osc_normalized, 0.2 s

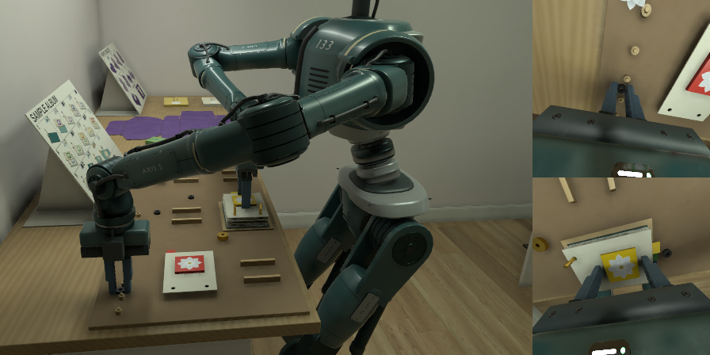R 272 -28 50, 0 0 -100, -1 -100 0, 68. L 534 284 22, 0 0 -100, -100 1 0, 15. Base. Camera 414 1057 527, -17 -92 -36, -99 17 3

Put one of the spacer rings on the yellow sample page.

[0.004, -0.002, 0.024, 0.000, 0.000, 0.000, -0.24, -0.007, -0.004, 0.027, 0.001, -0.001, 0.010, 0.79, 0.000, 0.000, 0.000]
